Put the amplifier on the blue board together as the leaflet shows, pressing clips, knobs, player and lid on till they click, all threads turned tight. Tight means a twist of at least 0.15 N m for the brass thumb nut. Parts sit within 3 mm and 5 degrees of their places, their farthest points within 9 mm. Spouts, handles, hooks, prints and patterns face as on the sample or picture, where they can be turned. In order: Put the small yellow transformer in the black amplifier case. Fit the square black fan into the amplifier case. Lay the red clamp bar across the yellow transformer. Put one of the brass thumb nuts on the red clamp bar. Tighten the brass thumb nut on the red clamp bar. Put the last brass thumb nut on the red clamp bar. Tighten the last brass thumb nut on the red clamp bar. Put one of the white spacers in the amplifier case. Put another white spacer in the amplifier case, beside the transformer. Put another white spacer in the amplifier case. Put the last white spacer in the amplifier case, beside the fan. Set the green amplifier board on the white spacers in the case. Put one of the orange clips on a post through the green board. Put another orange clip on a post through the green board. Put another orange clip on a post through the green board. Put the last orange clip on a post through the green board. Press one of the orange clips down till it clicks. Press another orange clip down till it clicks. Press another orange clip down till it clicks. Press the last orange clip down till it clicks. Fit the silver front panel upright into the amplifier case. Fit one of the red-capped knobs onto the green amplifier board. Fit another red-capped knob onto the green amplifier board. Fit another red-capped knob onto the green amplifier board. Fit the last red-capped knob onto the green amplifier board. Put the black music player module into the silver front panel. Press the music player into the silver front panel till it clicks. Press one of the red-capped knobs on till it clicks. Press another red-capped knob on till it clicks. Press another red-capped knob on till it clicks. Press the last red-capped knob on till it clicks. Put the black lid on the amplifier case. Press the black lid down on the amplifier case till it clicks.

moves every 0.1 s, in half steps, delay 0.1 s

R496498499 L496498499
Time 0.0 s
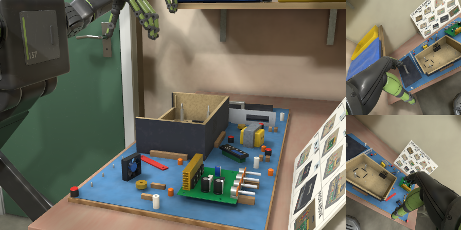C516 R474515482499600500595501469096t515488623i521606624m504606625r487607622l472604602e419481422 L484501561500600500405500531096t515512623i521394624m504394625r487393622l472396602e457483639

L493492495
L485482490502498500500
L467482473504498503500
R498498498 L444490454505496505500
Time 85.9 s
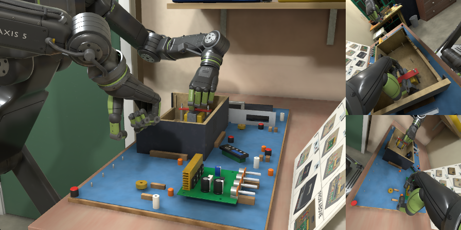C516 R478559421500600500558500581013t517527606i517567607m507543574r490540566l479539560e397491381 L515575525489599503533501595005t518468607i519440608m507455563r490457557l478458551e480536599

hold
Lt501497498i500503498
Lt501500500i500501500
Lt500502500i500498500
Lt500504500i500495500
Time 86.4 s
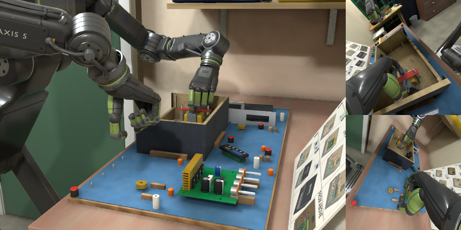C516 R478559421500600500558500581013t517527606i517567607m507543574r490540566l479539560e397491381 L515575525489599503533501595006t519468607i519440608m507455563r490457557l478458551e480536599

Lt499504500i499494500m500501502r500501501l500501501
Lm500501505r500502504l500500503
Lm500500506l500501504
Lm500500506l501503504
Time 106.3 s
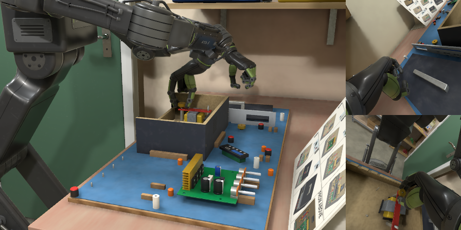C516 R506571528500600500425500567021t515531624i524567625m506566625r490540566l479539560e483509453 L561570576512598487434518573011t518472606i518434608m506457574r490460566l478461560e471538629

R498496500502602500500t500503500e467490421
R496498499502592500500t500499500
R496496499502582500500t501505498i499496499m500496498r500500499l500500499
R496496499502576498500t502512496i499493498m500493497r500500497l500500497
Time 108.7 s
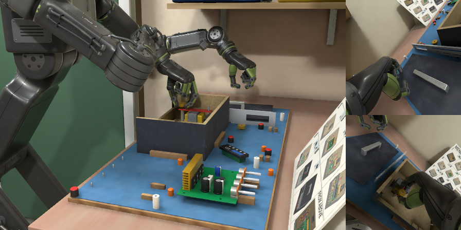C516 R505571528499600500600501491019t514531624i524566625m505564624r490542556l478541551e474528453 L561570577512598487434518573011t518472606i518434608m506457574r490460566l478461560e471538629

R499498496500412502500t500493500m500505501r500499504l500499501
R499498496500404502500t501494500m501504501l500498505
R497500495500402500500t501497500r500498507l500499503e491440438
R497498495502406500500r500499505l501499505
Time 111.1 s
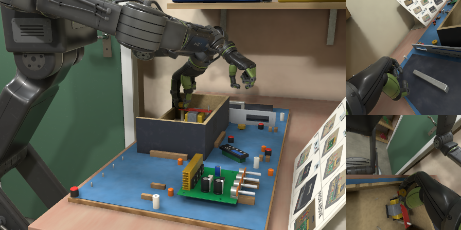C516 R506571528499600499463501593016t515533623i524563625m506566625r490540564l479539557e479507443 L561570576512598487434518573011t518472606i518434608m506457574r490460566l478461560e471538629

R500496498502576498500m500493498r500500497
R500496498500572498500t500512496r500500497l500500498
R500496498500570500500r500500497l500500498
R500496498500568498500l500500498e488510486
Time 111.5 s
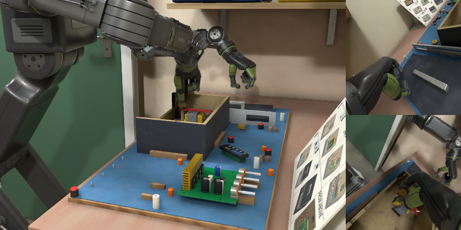C516 R505571528499600499519501598015t516533623i524562625m506565625r490540560l479539554e476504436 L561570577512598487434518573011t518472606i518434608m506457574r490460566l478461560e471538629

R500498498500570498500
R501498496500578498500r500501498l500501499
R501496496500584500500
R503496496498592500500
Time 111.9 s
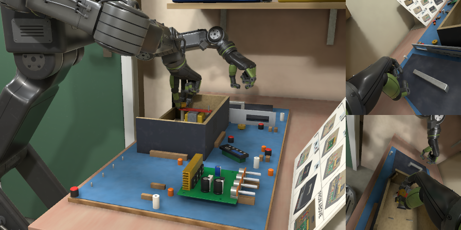C516 R505571528499600500567501574015t516533623i524562625m506565625r491540557l479540552e473513436 L561570577512598487434518573011t518472606i518434608m506457574r490460566l478461560e471538629

R503498496498596500500r499501499l500501499
R503496496498598498500e515550569
R501496496498596498500
R501496496498586500500t498513496r500502499l500501499
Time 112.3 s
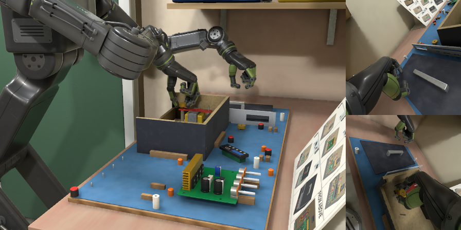C516 R505571529499600500599501514016t516532623i524562625m506564625r490541556l478541551e475525450 L561570577512598487434518573011t518472606i518434608m506457574r490460566l478461560e471538628

R499496494498566500500e511526564
R499496494498536500500
hold
Ri499494498m500495498
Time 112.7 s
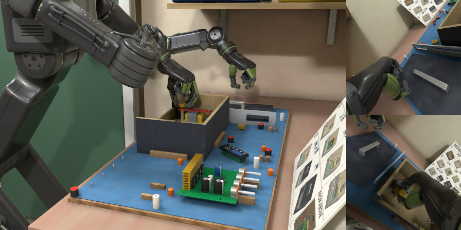C516 R505571529499600501597501475016t515532624i523561625m506564625r490543556l478542550e476528458 L561570577512598487434518573011t518472606i518434608m506457574r490460566l478461560e471538628

hold
hold
R499498496498496500500t499509498i499496499m500497499
R499498496498488500500t500502500i500499500m500499500
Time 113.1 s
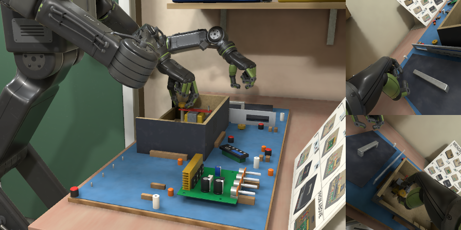C516 R505571529499600500597501475016t515532624i524561625m506564625r490543556l478542550e476528458 L561570577512598487434518573011t518472606i518434608m506457574r490460566l478461560e471538628

R499498494498468500500t500499500i500502500m500502500
R497498492498446502500t500497500i500504500m500504500
R497498493500424502500t499495500i500508500m500506500r500499501l500500501
R497500495500406502500t499494500i500508500r500498504l500498504e487448421
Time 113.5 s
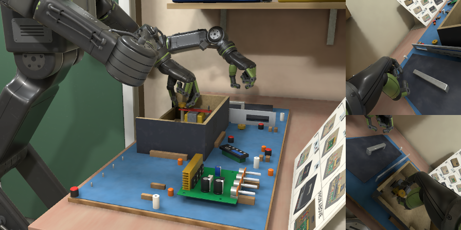C516 R505571528499600500600501503023t516528624i524564625m506567625r490543556l478542550e475524448 L561570576512598487434518573011t518472606i518434608m506457574r490460566l478461560e471538628

R496500497500398500500t499496500i500505500l501497504
R496498499502398500500r500499506l500499504
R496498499502406500500r500499505l501500502e500436460
R496498499502414500500r500499504l501500502e515422480
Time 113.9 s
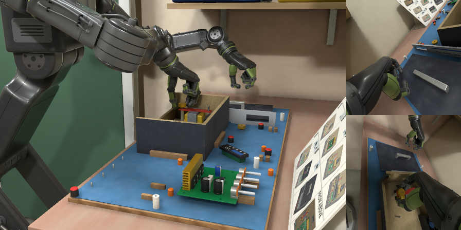C516 R506571527499600499573501568032t515523624i524571625m506570625r490541562l478540555e473511436 L561570576512598487434518573011t518472606i518434608m506457574r490460566l478461560e471538629

R498498500502422500500r500500502l500500502
R500496498502428500500r500500502l500500502
R500496498502434500500l500500502
R500496500502434500500
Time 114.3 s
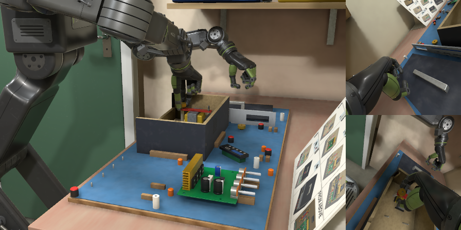C516 R506571527499600499526501597032t515523624i524571625m506570625r490540565l478540558e477500437 L561570576512598487434518573011t518472606i518434608m506457574r490460566l478461560e471538629

R500498500502428500500e507542525
R498498502502422500500l501500501e507562537
R496498499500416500500
R498498500500406498500t500502500i500498500m500498500
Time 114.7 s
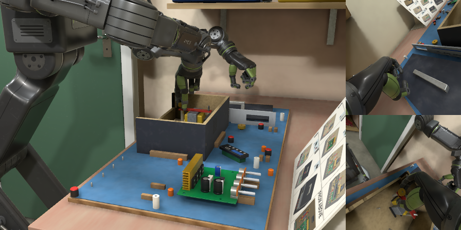C516 R506571527498600500472500596032t515523624i524571625m506570625r490540566l479539559e479508444 L561570576512598487434518573011t518472606i518434608m506457574r490460566l478461560e471538629

R498498500500400498500t500505500i500495500m500495500
R498498500500398500500i500495500e535494592
R498496500500408500500t500504500i500495500m500495500
R498498498500422500500t500504500i500495500m500495500
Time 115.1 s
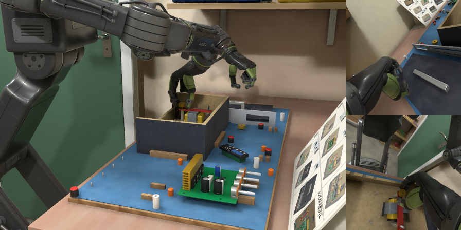C516 R506571528499600501415499553023t515528624i524566625m506566625r490540566l479539559e486508462 L561570577512598487434518573011t518472606i518434608m506457574r490460566l478461560e471538629

R499498496500470498500t500504500i500495500m500495500
R499498496498528498500t500504500i500499500m500501500e495498477
R499500494498570500500t500503499i499497499m500498499
R499500494500592500500t501509497i499494498m500494497r500501498l500500498
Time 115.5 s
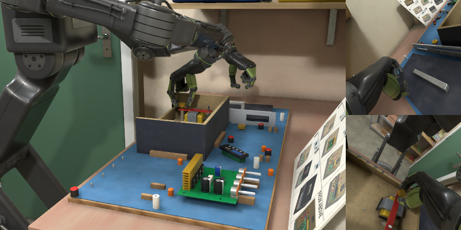C516 R506571528499600500412499547019t514530625i524564626m506564626r490540566l479539559e485508460 L561570577512598487434518573011t518472606i518434608m506457574r490460566l478461560e471538629

R499500496500600500500t503515495i498490497m500490496r500500497e468502413
R499498496500602500500r500500497l500500497
R499496496500596500500r500500497
R499498496500588498500r500500497l501501498
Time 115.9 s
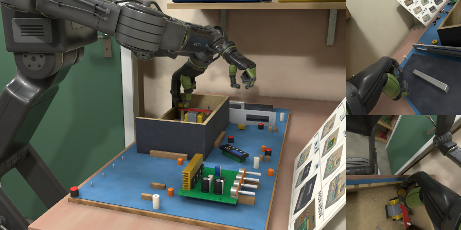C516 R506571528499600500464500593016t515532624i524563626m507564625r490540563l479540557e479508443 L561570577512598487434518573011t518472606i518434608m506457574r490460566l478461560e471538629

R498498498500582498500r500500497l501501498
R499496496502576500500t501513496r500500497l500500498
R499496496502572500500m499491497l500500498
R498498498500572500500t500513496i498490497r500501497l500500498e486516486
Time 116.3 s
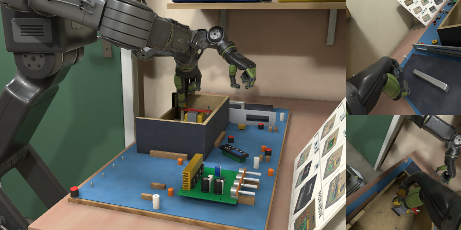C516 R506571528499600500521501598016t516532624i524563626m507563625r490540559l479540554e475505436 L561570577512598487434518573011t518472606i518434608m506457574r490460566l478461560e471538629

R498498498500576498500
R498498498500580498500m500492497l500501498
R498496498500588498500
R498498498500596500500t499513496r499501499
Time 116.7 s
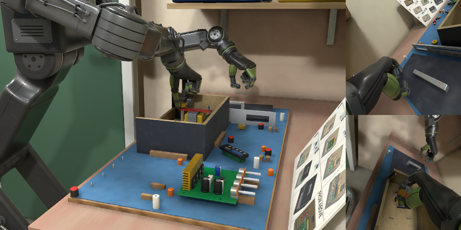C516 R505571528499600500570501571015t517532624i524563626m506562625r491541557l479541551e472515437 L561570576512598487434518573011t518472606i518434608m506457574r490460566l478461560e471538629

R500498498500600500500
R501496496500602500500e515550577
R499496496498592500500
R499498496498580500500
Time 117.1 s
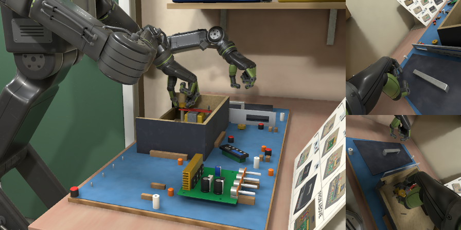C516 R505571528498600501600502506016t516531624i524562626m506561625r490542556l478541551e474527452 L561570577512598487434518573011t518472606i518434608m506457574r490460566l478461560e471538629

R499496496498552500500
R497496495498522500500t499515495i499492497m500494497r500501500
hold
hold
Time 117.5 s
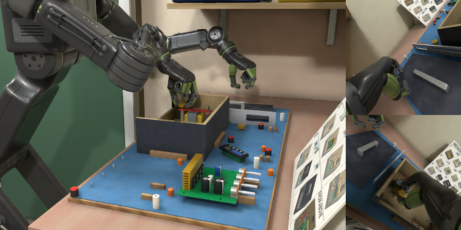C516 R505571528499600500597501474016t516531624i524562625m506561625r490542556l478541551e475531458 L561570577512598487434518573011t518472606i518434608m506457574r490460566l478461560e471538628

R499498496500496500500t499514496i498493498m500495498
R499498496500488500500t499506498i499497499m500498499e504486486
R499498496500468500500t500499500i500501500m500501500
R499498496500446500500t500497500i500502500m500502500
